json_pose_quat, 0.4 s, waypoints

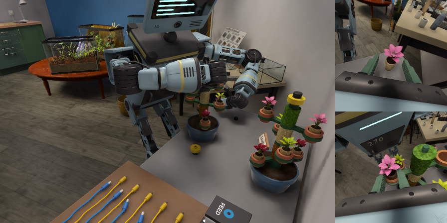R 376 -50 1010, -80 22 -55, 27 96 0, 29. L 238 320 753, -86 24 -46, 27 96 0, 63. Base. Camera 1002 -637 1373, -71 50 -50, 59 81 -2
{"right": {"position": [0.376, -0.050, 1.010], "rotation": [0.470, -0.117, -0.872, -0.066], "gripper": 0.029}, "left": {"position": [0.238, 0.320, 0.753], "rotation": [0.514, -0.115, -0.847, -0.070], "gripper": 0.063}, "base": [0.000, 0.000, 0.000]}

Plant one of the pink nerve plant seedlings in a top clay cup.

{"right": {"gripper": 0.058}, "left": {"position": [0.239, 0.320, 0.753], "gripper": 0.034}}
